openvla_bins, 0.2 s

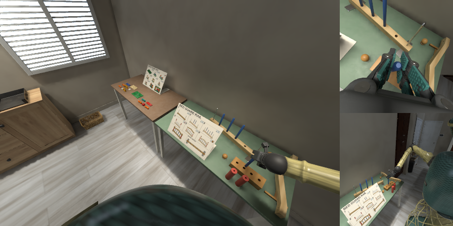R 534 263 700, 33 20 92, 86 35 -38, 14. Base. Camera 883, 0 -73 -68

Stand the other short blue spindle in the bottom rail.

139 105 135 128 128 128 1 128 128 128
